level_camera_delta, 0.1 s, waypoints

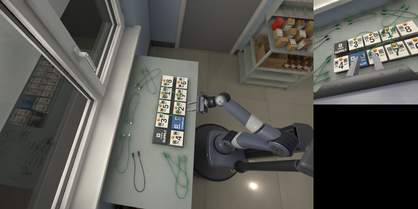R 212 958 376, -67 73 9, 13 -1 99, 38. Base. Camera 1935, -1 93 38, 100 1 0

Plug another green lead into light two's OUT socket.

R449494472513487493500 B500500500
